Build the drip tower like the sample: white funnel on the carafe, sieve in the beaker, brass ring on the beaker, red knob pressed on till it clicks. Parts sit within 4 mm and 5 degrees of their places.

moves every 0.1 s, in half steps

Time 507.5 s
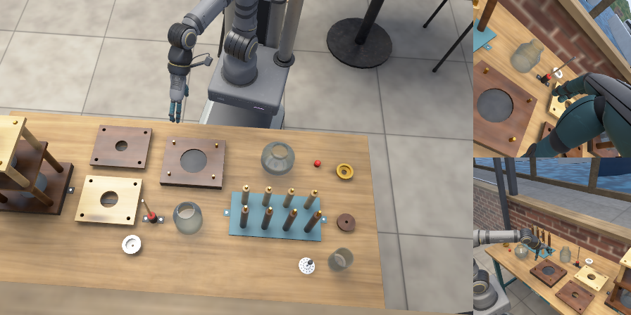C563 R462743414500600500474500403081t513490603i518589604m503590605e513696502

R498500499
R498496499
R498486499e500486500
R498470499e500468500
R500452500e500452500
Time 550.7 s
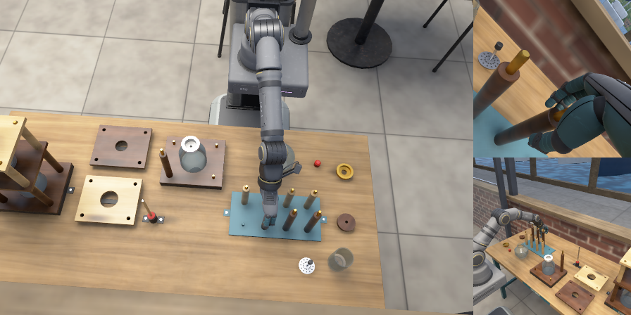C563 R529765335500600500493500400039t513514605i518565605m503565606e523689434

hold
hold
hold
R499498502
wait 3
Rt500504500i500497500m500496500
R498498499t500506500i500495500m500494500
Rt500506500i500495500m500494500
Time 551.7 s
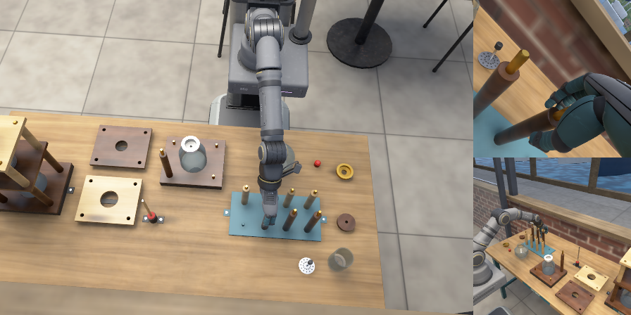C563 R529765335500600500493500400033t513516605i518562605m503562606e523689434

Rt500505500i500495500m500494500
Rt500505500i500495500m500494500
Rt500505500i500495500m500494499
Rt500505499i500495500m500493499
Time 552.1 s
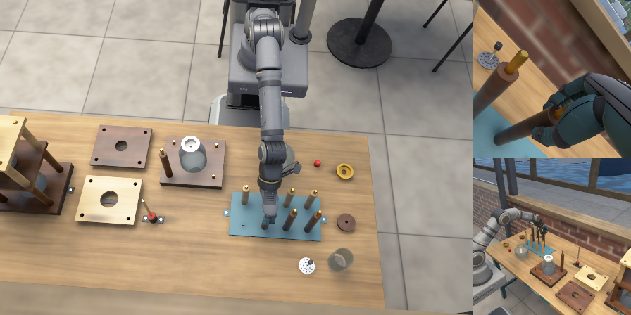C563 R529765335500600500493500400020t513522605i518556605m503554606e523689434

Rt500505500i500495500m500494500
Rt500503499i500498499m501499499
Rt500510497i500495498m501499498
Rt501517495i499492497m501497498
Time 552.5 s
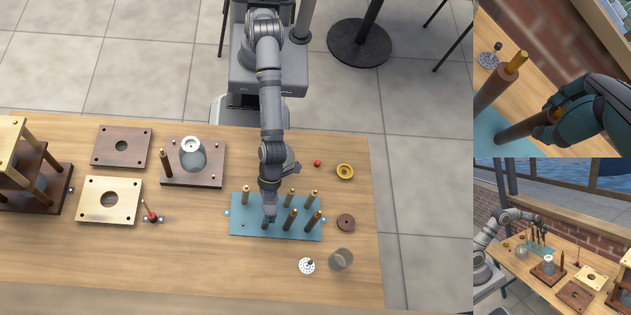C563 R529765335500600500493500400017t513523605i518554605m504552605e523689434

Rt501518494i499490497m500495498
Rt502516495m500494498
hold
R499496502i499489497
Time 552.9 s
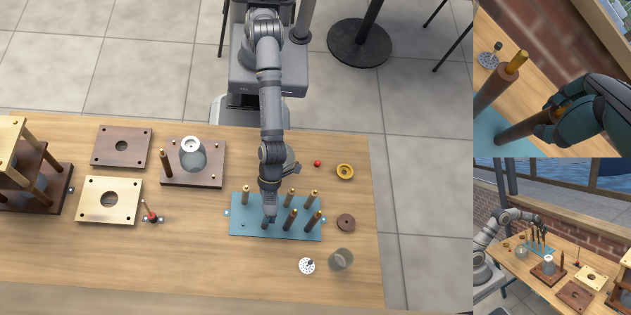C563 R529765335500600500493500400016t513525604i518555605m503553605e523689434

R499486502
R499472502
R497462500
R493458502
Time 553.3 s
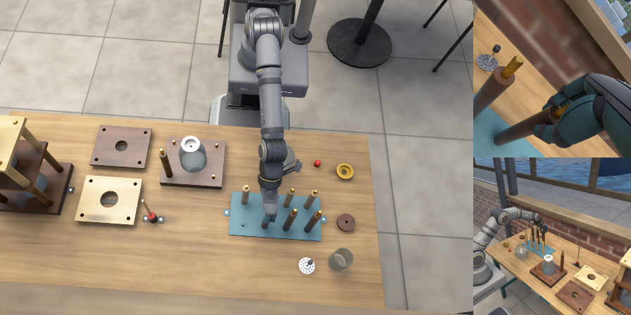C563 R529761335500600500494500400016t513525604i517554605m503552605e523688435

R481458506500498500500
R463458513
R438462523500496500500
R415464534500494500500
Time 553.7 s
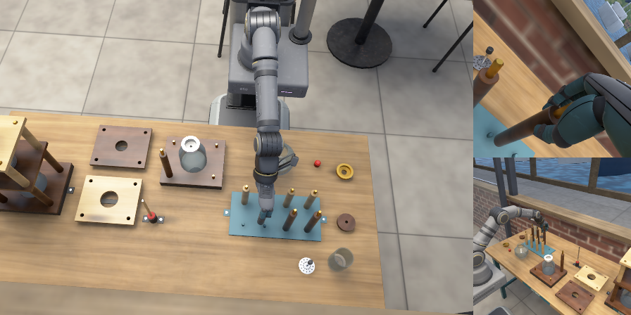C563 R524755337499600500495499400016t513525604i517554605m503552605e520684438

R398470546501492498500
R391472559501490498500
R392478574501488498500
R400482588500488500500
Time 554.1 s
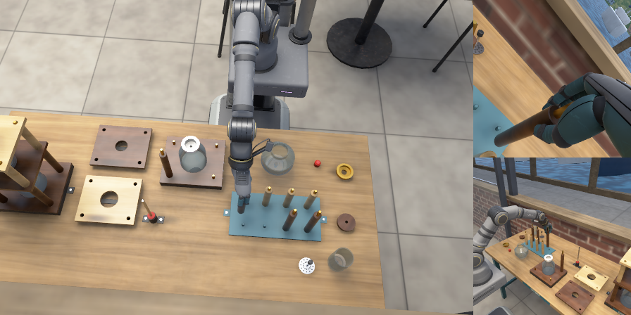C563 R508750345500600500500500400016t513525604i517554605m503552605e510679446

R409488599500486500500
R418494606500488500500
R428500606500488500500
R438506601503490500500
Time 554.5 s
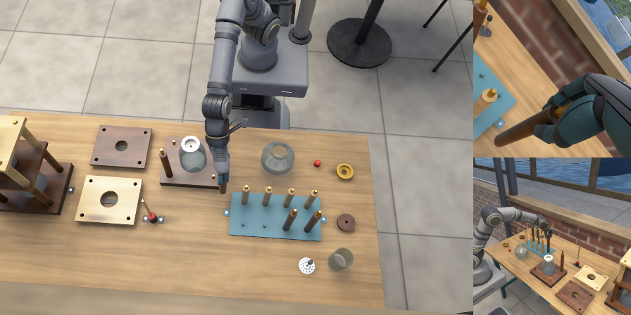C563 R494749362500600499506499400016t513525604i517554605m503552605e504673459

R450510587503490500500
R460512570
R475510546
R488504523500498500500
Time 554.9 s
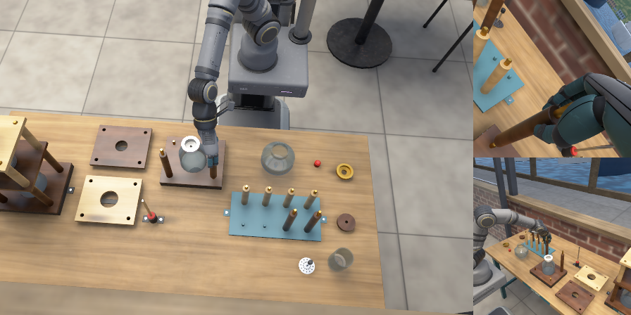C563 R487751375500600500511500401016t513525604i517554605m503552605e502670468

hold
R497500500
R498500499
hold
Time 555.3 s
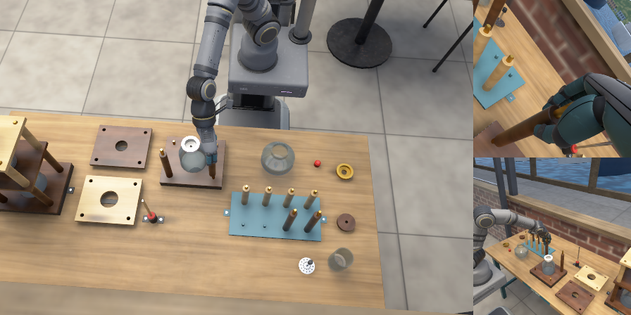C563 R486751376500600500511500401016t513525604i517554605m503552605e502670469

hold
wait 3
R500502500
R500508503497500498500
R499512504496500495500
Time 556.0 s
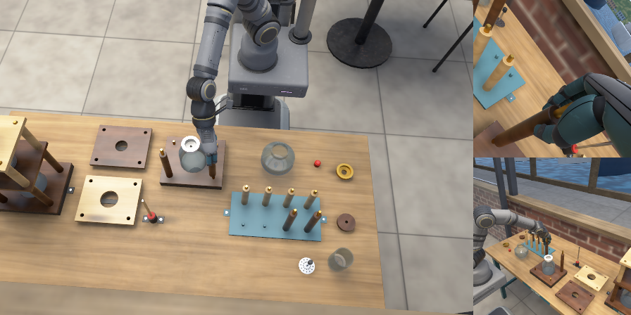C563 R487752376501600499511499401016t513525604i517554605m503552605e501670469

R499514504
R500514503497500498500
R499514502
R500514500
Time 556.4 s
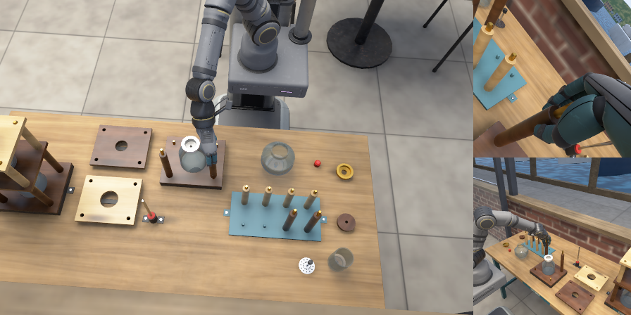C563 R487754376502600497511497401016t513525604i517554605m503552605e499671469

R498514499
R500514500
R500514500
R500514500
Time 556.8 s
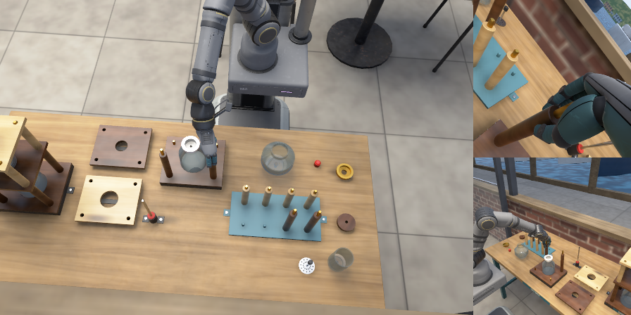C563 R487757376502600497511497401016t513525604i517554605m503552605e498672469

R500516500
R500516500
R500516500
R500512500
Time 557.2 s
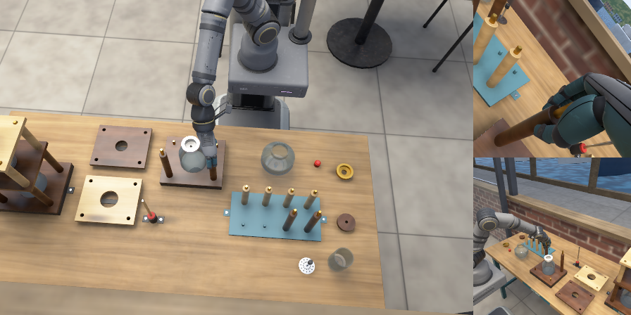C563 R487759376502600497511497401016t513525604i517554605m503552605e497672468

hold
hold
R498500499
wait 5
Rt501509498i500493498m500497499
Rt500502500i500499500m500499500
Rt500499500i500501500m500501500
Rt500499500i500502500m500502500
